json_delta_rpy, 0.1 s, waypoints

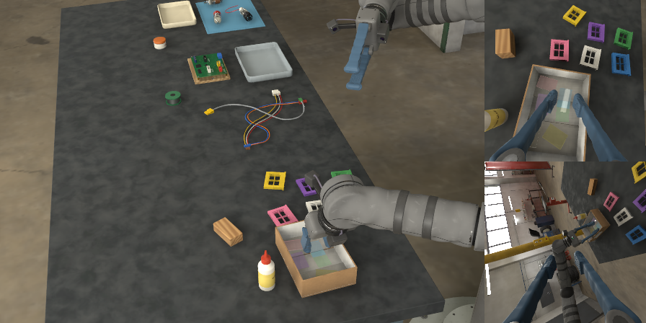R 511 -16 1167, 46 81 -35, -22 -28 -93, 40. L 636 197 888, 7 -50 -86, -99 -15 0, 34. Camera 888 1160 1852, -8 -80 -60, -99 14 -5

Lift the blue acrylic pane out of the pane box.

{"right": {"position": {"x": 1.0, "y": -0.3, "z": 0.6}}, "left": {"position": {"x": 0.3, "y": 2.0, "z": -10.0}, "rotation": {"roll": 0.0, "pitch": 0.0, "yaw": -1.6}}}
